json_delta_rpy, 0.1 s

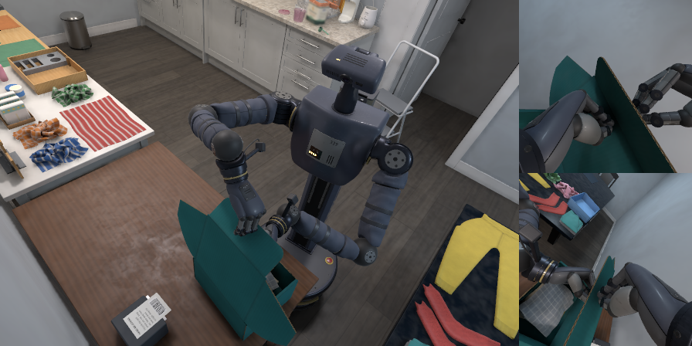R 583 -22 388, 14 -3 -99, 24 97 0, 0, tips 13 39 123, 21 48 125, 4 49 125, -13 51 121, -28 53 109. L 614 -18 323, 76 -63 14, -64 -77 0, 0, tips 12 -37 124, 21 -45 124, 4 -49 125, -12 -51 121, -28 -53 109. Base. Camera 993 201 1057, -63 -32 -71, -55 83 11

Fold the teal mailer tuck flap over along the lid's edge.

{"right": {"position": {"x": 2.2, "y": 0.0, "z": -1.4}}, "left": {"position": {"x": 4.4, "y": -1.8, "z": 0.4}}}
